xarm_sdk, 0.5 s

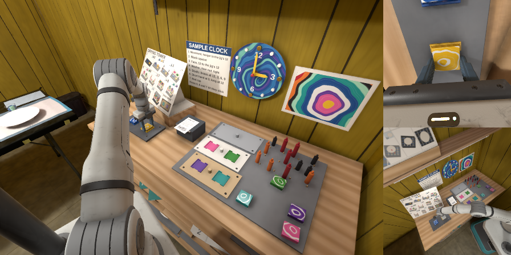R 390 593 33, 0 0 -100, 97 22 0, 48. Camera 114 -206 660, 46 63 -63, 79 -61 -4
arm.set_servo_cartesian([389.8, 593.5, 32.8, 179.8, -0.2, 103.0])
arm.set_gripper_position(367)

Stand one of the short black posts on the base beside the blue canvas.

arm.set_servo_cartesian([390.0, 593.6, 40.3, 179.7, -0.3, 103.0])
arm.set_gripper_position(483)
